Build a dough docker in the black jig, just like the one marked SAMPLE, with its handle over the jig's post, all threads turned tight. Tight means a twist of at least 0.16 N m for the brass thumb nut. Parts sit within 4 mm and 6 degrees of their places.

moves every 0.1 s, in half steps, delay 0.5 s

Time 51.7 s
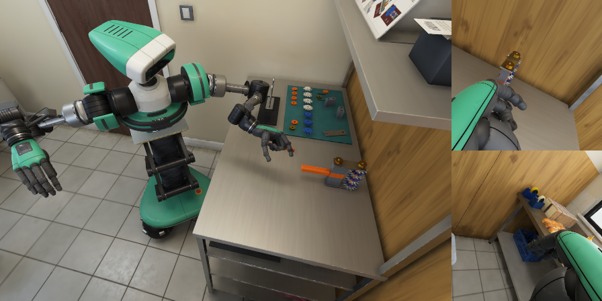C546 R367642353520595476561469427096t515488623i521606624m504606625r487607622l472604602e294654430 L550656397530548417406500466049t515497624i515410626m506456575r490460566l479461560e535651509

L571516583509480505500e466438541
L571518583509478505500
L571516583507478505500
L571518583507478505500
L571518583507478505500
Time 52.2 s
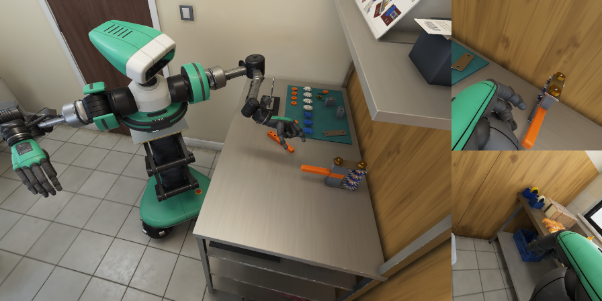C546 R366642353520595476561469427096t515488623i521606624m504606625r487607622l472604602e294654430 L568661420543555428414500449049t515497624i515410626m506456575r490460566l479461560e529628526

L571518583508478507500
L571516583508478507500
L571516583507478505500
L571516583505478506500
L571518583506478508500
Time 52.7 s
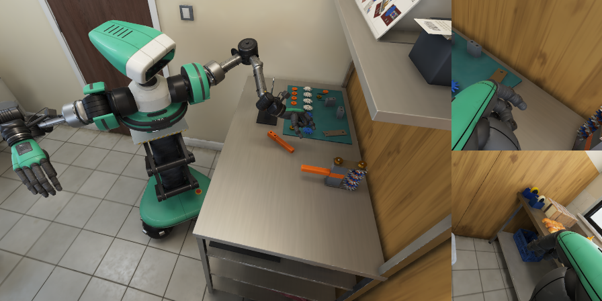C546 R367642354520595476561469427096t515488623i521606624m504606625r487607622l472604602e294654430 L587666443553561441426500433049t515497624i515410626m506456575r490460566l479461560e522618534

L571518583506478508500
L571518583505480506500
L571518583505480506500
L571518583503478507500
L573516582503478507500
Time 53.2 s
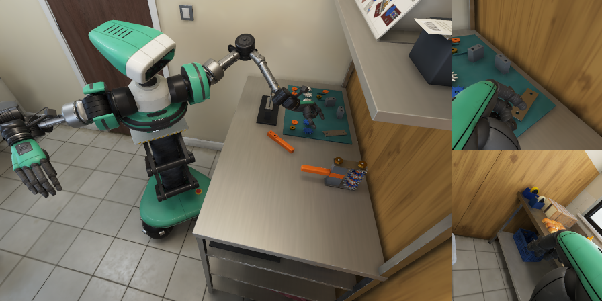C546 R367642354520595476561469427096t515488623i521606624m504606625r487607622l472604602e294654430 L606670466559567455440500420049t515497624i515410626m506456575r490460566l479461560e519616535

L573516582503478507500
L573518582504478509500
L572518581503478507500
L568516576503480507500
L554512561503484505500
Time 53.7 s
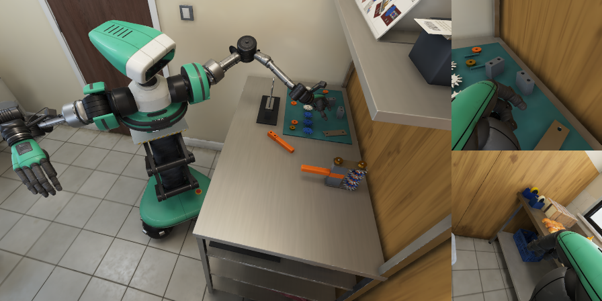C546 R367642354520595476561469427096t515488623i521606624m504606625r487607622l472604602e294654430 L625675489561573470456500410049t515497624i515410626m506456575r490460566l479461560e523619533

L537510544502488504500
L518504524
hold
L500498500
hold
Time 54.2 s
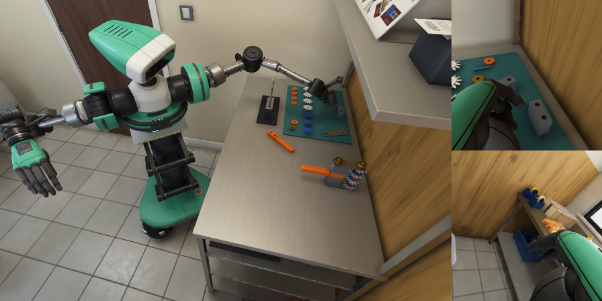C546 R367642354520595476561469427096t515488623i521606624m504606625r487607622l472604602e294654430 L643679511560578483473500404049t515497624i515410626m506456575r490460566l479461560e530631525

hold
hold
hold
L499500498
hold
hold
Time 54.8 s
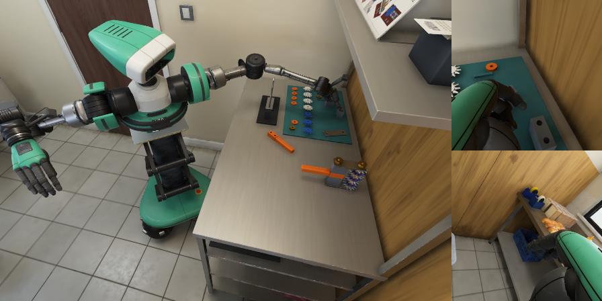C546 R367642354520595476561469427096t515488623i521606624m504606625r487607622l472604602e294654430 L646680515560579486477500403049t515497624i515410626m506456575r490460566l479461560e531634523

hold
L514506502
L526514503
L530524503
L529528504500498500500
L518528505
L508528503
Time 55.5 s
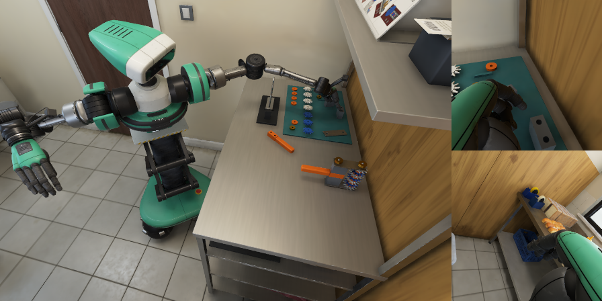C546 R367642354520595476561469427096t515488623i521606624m504606625r487607622l472604602e294654430 L647680515560579486477500403049t515497624i515410626m506456575r490460566l479461560e532636522

L503524501
L500522500
L500514500
hold
hold
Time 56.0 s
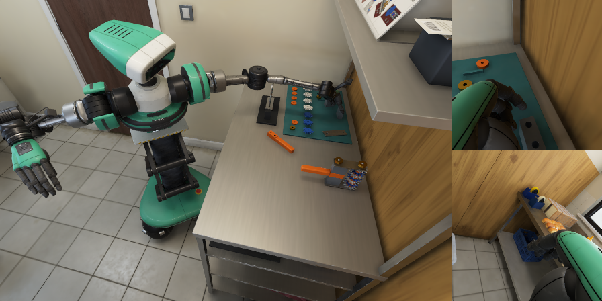C546 R367642353520595476561469427096t515488623i521606624m504606625r487607622l472604602e294654430 L653687516560579486478500403049t515497624i515410626m506456575r490460566l479461560e535646514

Lt499497500i500502500
Lt499494500i500504500
Li500504500
Lt500495500i500504500
Lt500496500i500504500
